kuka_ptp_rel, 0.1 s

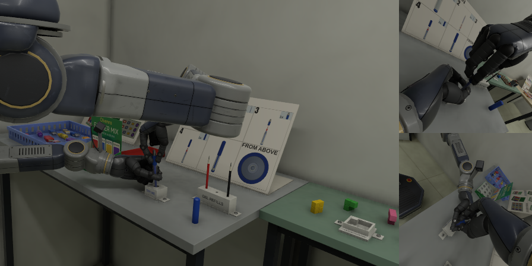R joints 16 83 -84 63 109 -76 -65, 519 2 971, 5 -7 -100, -30 95 -8, 3, tips 15 38 123, 23 55 125, 6 57 124, -9 40 63, -21 39 56. L joints 61 22 -86 90 79 -24 22, 522 -11 917, 10 -96 -26, -99 -11 0, 0, tips 18 -44 121, 18 -48 122, 7 -45 62, -10 -43 55, -22 -42 51. Torso joints 590. Base. Camera -91 -660 1248, 75 63 -22, 65 -75 8

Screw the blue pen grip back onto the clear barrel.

R: PTP_REL {A1 2.56, A2 0.70, A3 -1.74, A4 5.61, A5 -5.13, A6 5.80, A7 12.87}
R: GRIP(0.0)
R: SET_thumb({thumb_x 0.3, thumb_y 2.1, thumb_z -0.9})
R: SET_middle({middle_x -0.7, middle_y -1.4, middle_z -0.2})
L: PTP_REL {A1 -0.05, A2 0.02, A3 0.04, A4 -0.01, A5 -0.03, A6 0.00, A7 0.05}
